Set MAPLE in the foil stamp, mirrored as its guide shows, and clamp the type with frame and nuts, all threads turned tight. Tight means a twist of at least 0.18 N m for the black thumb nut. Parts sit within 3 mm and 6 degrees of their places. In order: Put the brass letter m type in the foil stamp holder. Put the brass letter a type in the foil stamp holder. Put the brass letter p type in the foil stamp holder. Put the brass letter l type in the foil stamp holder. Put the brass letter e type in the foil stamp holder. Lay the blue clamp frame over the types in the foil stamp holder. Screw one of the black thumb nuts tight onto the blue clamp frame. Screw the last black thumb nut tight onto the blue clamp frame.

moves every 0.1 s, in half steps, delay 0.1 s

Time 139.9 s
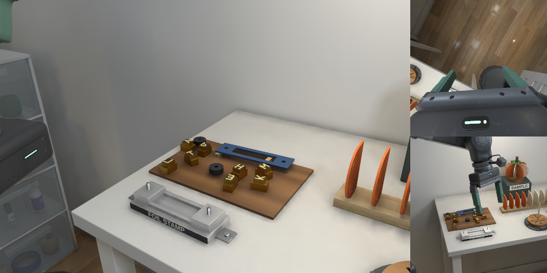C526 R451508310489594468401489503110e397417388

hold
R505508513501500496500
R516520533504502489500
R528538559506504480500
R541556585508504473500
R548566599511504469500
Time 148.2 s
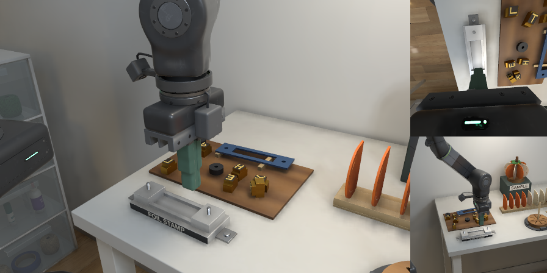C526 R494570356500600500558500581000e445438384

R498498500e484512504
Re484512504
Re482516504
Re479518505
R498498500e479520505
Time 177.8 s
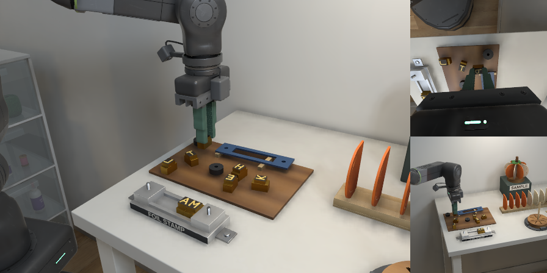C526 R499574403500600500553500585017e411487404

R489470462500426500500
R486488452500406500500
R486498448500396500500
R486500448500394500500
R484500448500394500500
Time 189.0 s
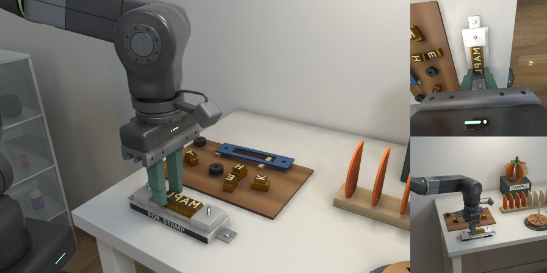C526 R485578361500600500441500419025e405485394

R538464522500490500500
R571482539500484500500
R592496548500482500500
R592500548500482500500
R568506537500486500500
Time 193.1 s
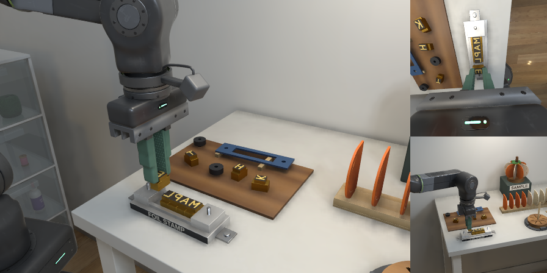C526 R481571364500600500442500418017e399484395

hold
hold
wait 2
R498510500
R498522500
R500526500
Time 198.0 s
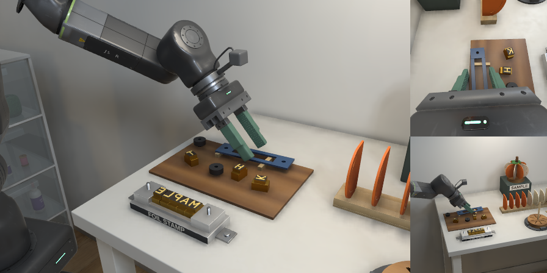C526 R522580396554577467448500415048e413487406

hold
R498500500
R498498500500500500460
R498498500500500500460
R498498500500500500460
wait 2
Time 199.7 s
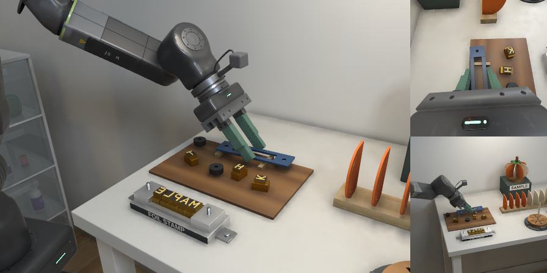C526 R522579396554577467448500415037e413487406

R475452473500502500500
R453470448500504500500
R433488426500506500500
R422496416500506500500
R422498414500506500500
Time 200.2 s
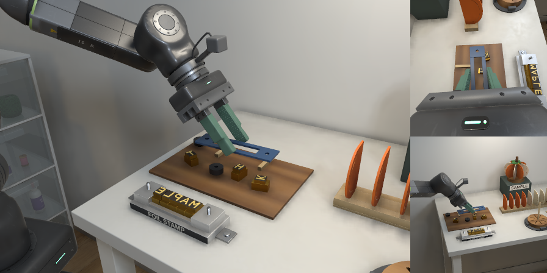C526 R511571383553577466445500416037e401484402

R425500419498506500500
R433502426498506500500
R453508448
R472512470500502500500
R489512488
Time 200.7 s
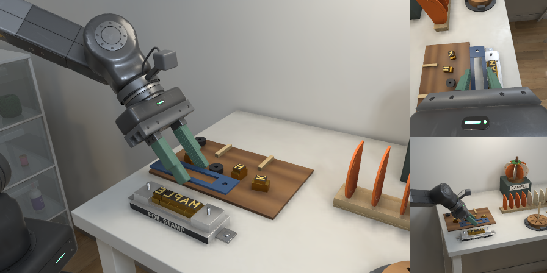C526 R494572365552577463442500418037e386483398

R497508497
R500504500
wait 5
R500500500
hold
R502500500
hold
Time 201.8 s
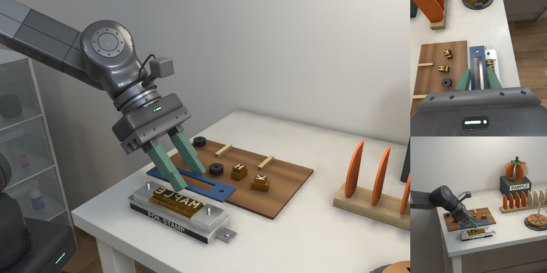C526 R494574364552577463442500419037e386483398

R500500500
hold
R498500499
R487500487
R477500473
R477500471
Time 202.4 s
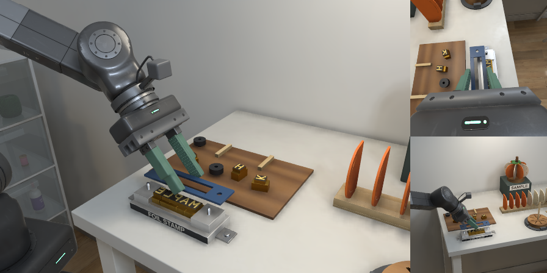C526 R492574362552577463442500419037e385483398

R483504479
R491506490
R497508497
R500512500
R500514500
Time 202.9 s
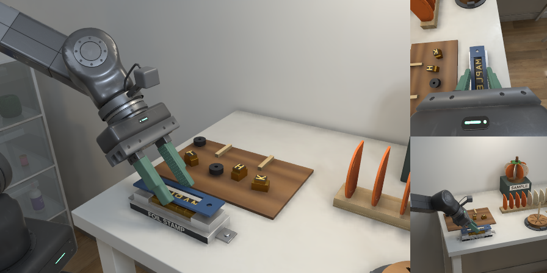C526 R489576358552577463442500419037e383483398

R500514500
R498512500
hold
hold
hold
R500502500500500500510
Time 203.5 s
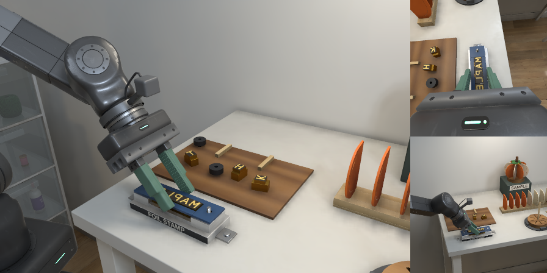C526 R489578358552577463442500419037e385483398

hold
hold
hold
hold
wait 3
R500476498
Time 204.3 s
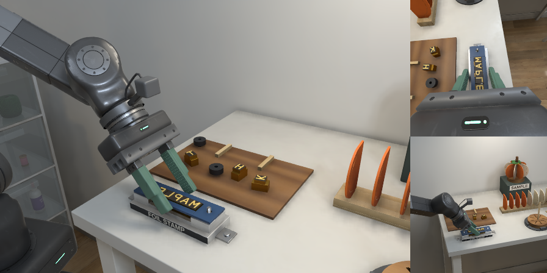C526 R489578358552577463442500419047e385483398

R501454504500500502488
R504454536507500511500
R509472574513498521500
R513490608520496532500
R516502628526496539500
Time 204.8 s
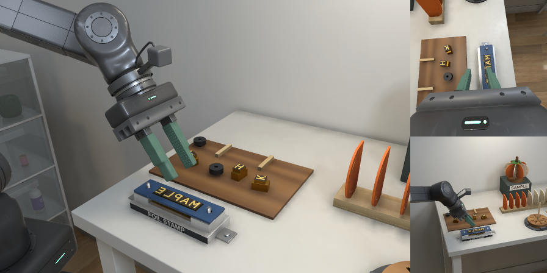C526 R491570369543584468443499418035e382483398

R516506636528494541500
R516506636528494541500
R513502633528496541500
R513504622527496537500
R509512588521496526500
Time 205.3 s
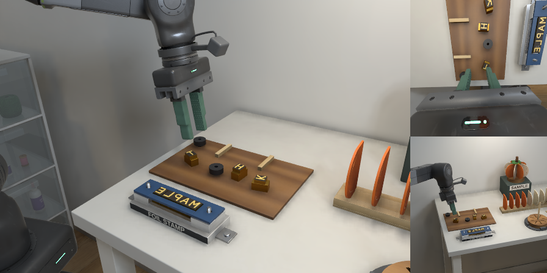C526 R495571404510599492446499416035e399484402

R506518550512498516500
R503516520
R499510506
hold
hold
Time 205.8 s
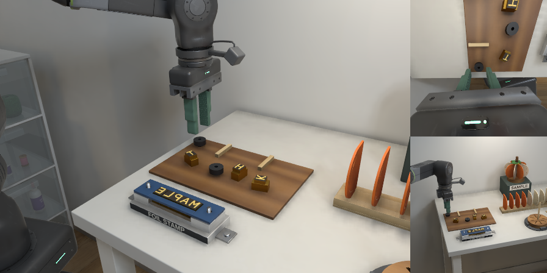C526 R496574414500600500448500415035e408486406

hold
hold
R500500498500500502500
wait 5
R498498499
hold
R498498499
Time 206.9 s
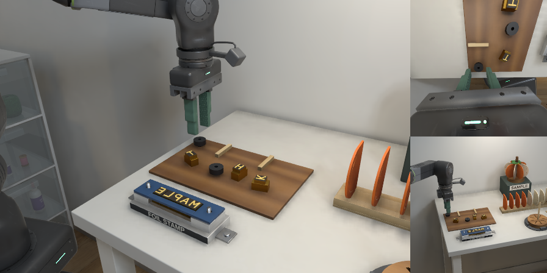C526 R496574414500600500448500415035e409486406

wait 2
R498510500500482500500
R496520501500468498500
R498524500500474500500
R498522499500488500500
R500522498
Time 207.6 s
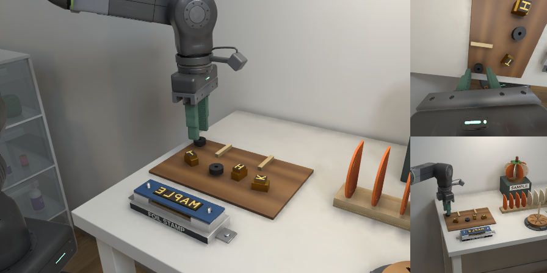C526 R495578414500600500462500408035e409486406

R498518500502498500465
R498512500
hold
hold
hold
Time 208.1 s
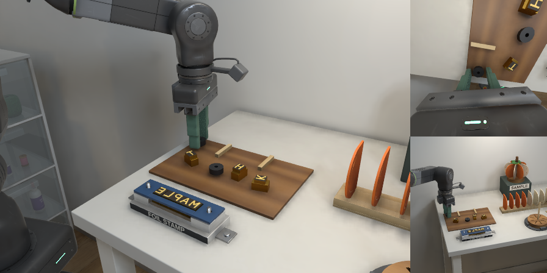C526 R495582414500600500464500407025e411487406

hold
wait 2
R500474498
R497450497
R490442482
R482448459
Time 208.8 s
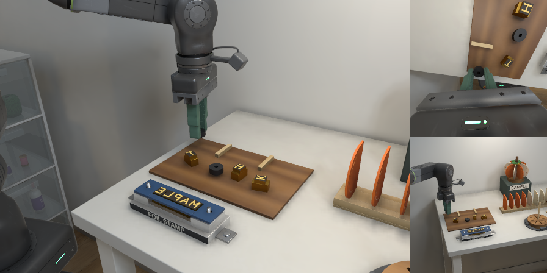C526 R495575413500600500464500407024e409486406

R469468423
R457488395
R449498381
R448500379
R449500381
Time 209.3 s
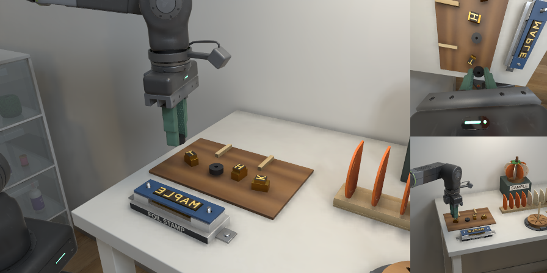C526 R485570389500600501464501407024e399484400

R453502390498498500500
R464508418
R478514450
R491512478
R499510494
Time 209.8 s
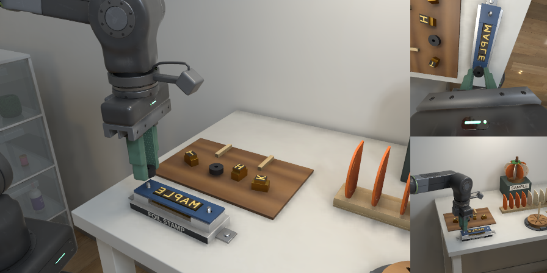C526 R476572368500600501464501407024e394483397

R500504500
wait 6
R500500500
hold
hold
R499504502
R499510502
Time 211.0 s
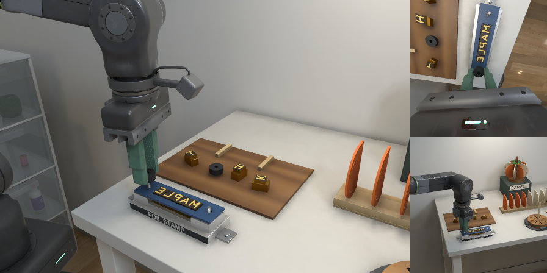C526 R476573367500600500464500407024e394483396

R500512500
R500510500500508498500
R500506500500546498500
R500502502500588500500
R500502502500610500500
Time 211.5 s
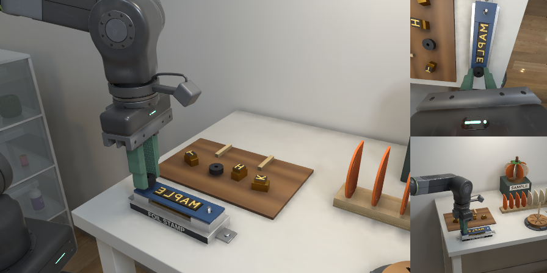C526 R476575368500600500452500412023e395483396

R500502502500614500500
R500502502500614500500
R500502502500614500500
R500502500500616500500
R500502500500616500500
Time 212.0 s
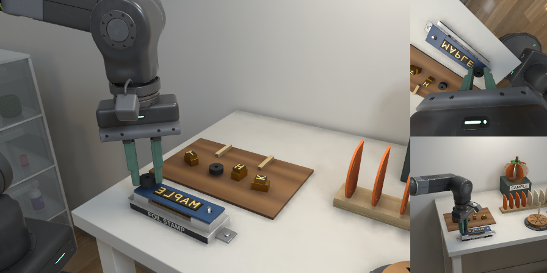C526 R476575368500600500400500495023e395483396

R500502500500614500500
R500502500500614500500
R500502500500616498500
R500502500500616498500
R500502500500614500500
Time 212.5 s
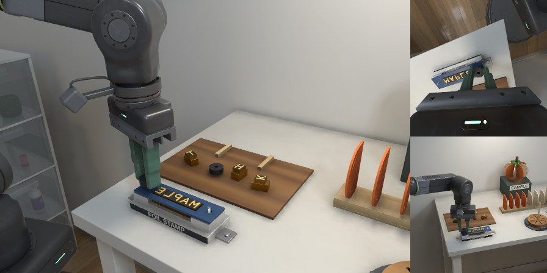C526 R477575368500600500446500584023e395483396

R500502500500614500500
R500502500500614500500
R500502500500614500500
R500502500500614500500
R500502500500616500500
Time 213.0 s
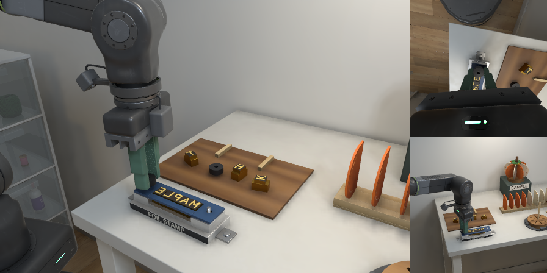C526 R477575367500600500546500589023e395483396

R500502500500616500500
R498502500500614500500
R498502500500614500500
R498502500500614500500
R498502500500614500500
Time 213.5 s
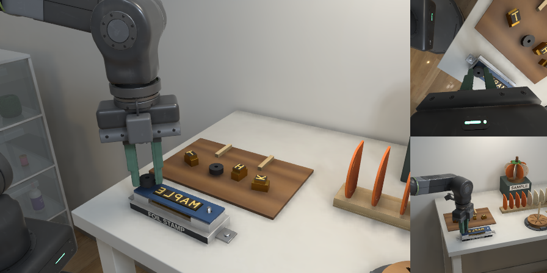C526 R476575367500600500600500505023e395483396

R498502500500614498500
R498502500500616498500
R498502500500616500500
R499502502500614500500
R499502502500606500500
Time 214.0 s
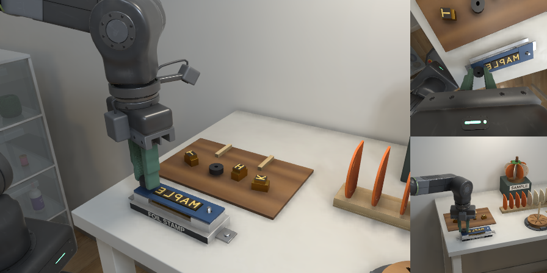C526 R476575367500600500554500416023e395483396

R498502500500568500500
R500502500500526500500
hold
hold
R500502500500500500510
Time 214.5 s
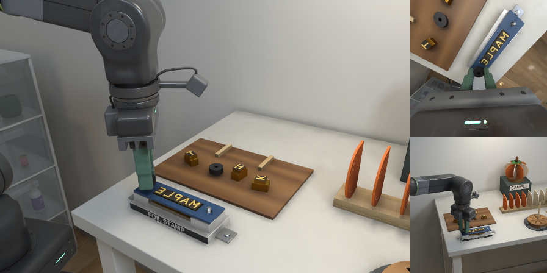C526 R476575367500600500506500400023e395483396

R500502500500500500508
hold
hold
R498500500500492500500
R498498500500450500500
R498498500500406500500
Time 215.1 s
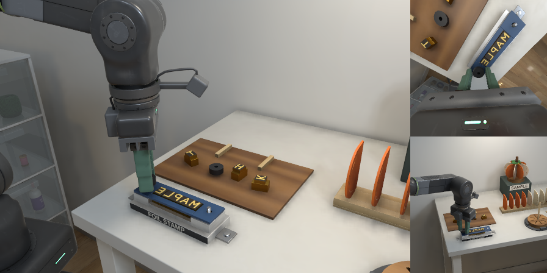C526 R476576367500600500512500401031e395483396

R500500500500384500500
R500500500500380500500
R500500500500380500500
R500498500500380500500
R498498500500380500500
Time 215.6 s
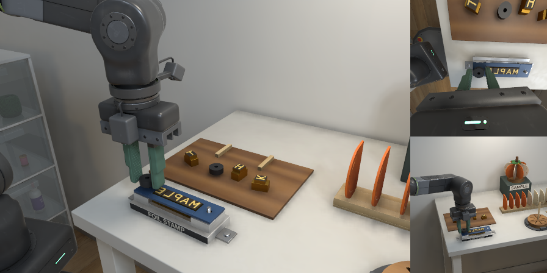C526 R476576367500600500592500462031e395483396

R498498500500380500500
R500500500500380500500
R500500500500380500500
R500500500500380500500
R498498500500380500500
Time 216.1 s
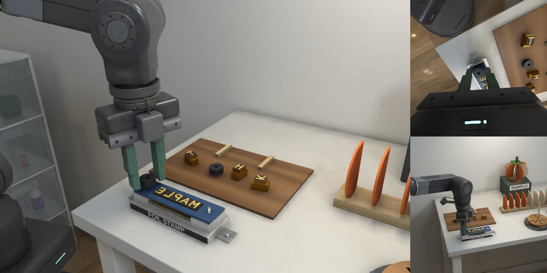C526 R476575367500600500575500566031e395483396

R500498500500380500500
R500500500500380500500
R500500500500380500500
R498500500498380500500
R498498500498380500500
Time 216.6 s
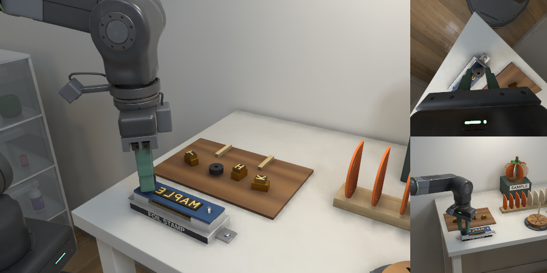C526 R476575367500600500475500597031e395483396

R500498500500380500500
R500500500500380500500
R500500500500378500500
R500498500500378500500
R500498500500380500500
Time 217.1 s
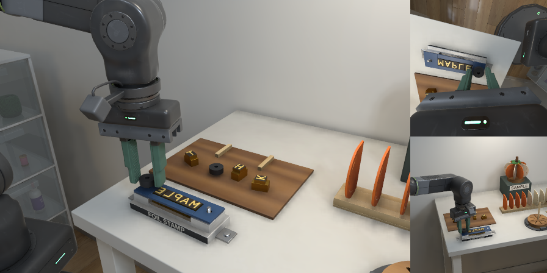C526 R477575368500600500402500520031e395483396

R498500500500380500500
R498500500500380500500
R500500500500380500500
R500498500500388500469
R500498500500430500500
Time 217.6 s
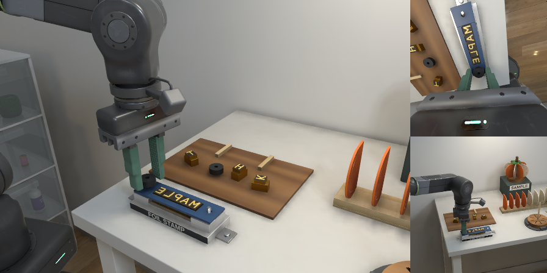C526 R477575367500600500437500422031e395483396

R498500500500474498500
R498500500
R498500500500500500500
hold
R498500500500508500500
R498500500500550500500
